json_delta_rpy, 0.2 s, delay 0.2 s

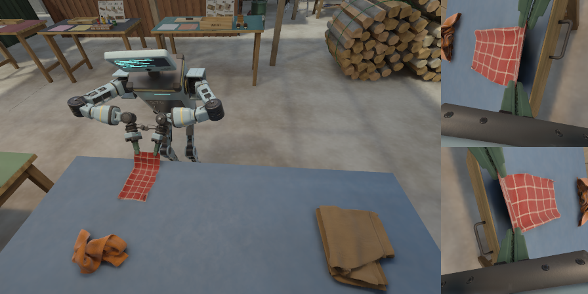R 529 -60 868, 62 24 -75, 77 0 64, 2. L 529 51 864, 64 -23 -74, -75 2 -66, 2. Base. Camera 1288 542 1736, -69 -9 -72, -9 100 -4

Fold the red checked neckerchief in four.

{"right": {"position": {"x": 13.1, "y": -0.4, "z": 13.1}, "rotation": {"roll": -0.1, "pitch": 4.8, "yaw": -0.2}, "grip": 0.05}, "left": {"position": {"x": 13.0, "y": -0.2, "z": 13.4}, "rotation": {"roll": 0.3, "pitch": 5.1, "yaw": 0.5}, "grip": 0.04}}
